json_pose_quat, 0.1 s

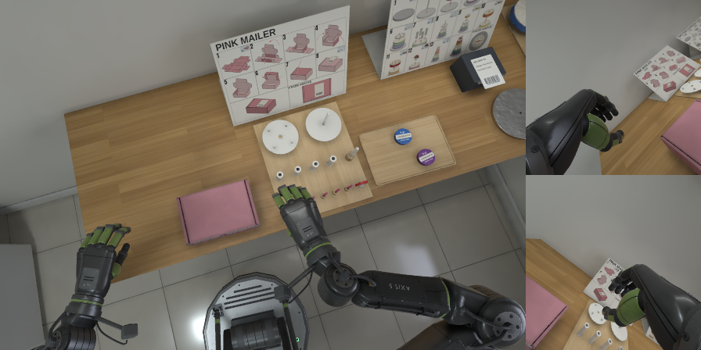R 462 -183 311, 50 13 -86, 84 18 51, 33, tips 15 23 125, 21 70 125, 4 72 125, -12 70 121, -27 72 109. L 462 190 305, 54 -19 -82, -78 25 -57, 29, tips 15 -25 124, 21 -69 125, 4 -69 125, -12 -69 122, -28 -72 109. Base. Camera 376 -121 1050, 22 -4 -97, -21 -98 0
{"right": {"position": [0.462, -0.183, 0.311], "rotation": [0.160, 0.603, 0.752, 0.212], "gripper": 0.033, "thumb": [0.015, 0.023, 0.125], "index": [0.021, 0.070, 0.125], "middle": [0.004, 0.072, 0.125], "ring": [-0.012, 0.070, 0.121], "little": [-0.027, 0.072, 0.109]}, "left": {"position": [0.462, 0.190, 0.305], "rotation": [0.168, -0.563, 0.771, -0.247], "gripper": 0.029, "thumb": [0.015, -0.025, 0.124], "index": [0.021, -0.069, 0.125], "middle": [0.004, -0.069, 0.125], "ring": [-0.012, -0.069, 0.122], "little": [-0.028, -0.072, 0.109]}, "base": [0.000, 0.000, 0.000]}

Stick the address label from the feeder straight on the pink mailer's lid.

{"right": {"position": [0.463, -0.185, 0.310], "rotation": [0.159, 0.603, 0.753, 0.212], "gripper": 0.030, "thumb": [0.015, 0.024, 0.125], "index": [0.021, 0.069, 0.125], "middle": [0.004, 0.073, 0.125], "ring": [-0.012, 0.069, 0.121]}, "left": {"position": [0.463, 0.193, 0.304], "rotation": [0.162, -0.601, 0.753, -0.214], "ring": [-0.012, -0.070, 0.122]}}
